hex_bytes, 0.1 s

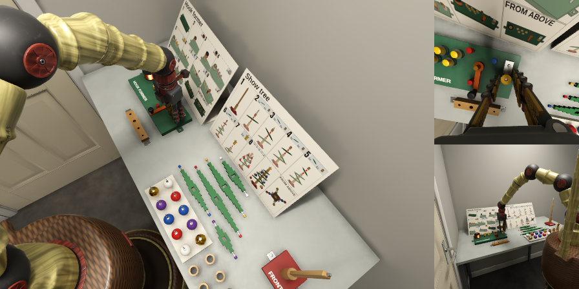R -160 815 551, 0 100 0, 76 0 -66, 33. Base. Camera 877, 1 89 46, 100 -1 0

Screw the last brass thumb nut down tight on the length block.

7FB7FC7FA8098067E5FFD800800800
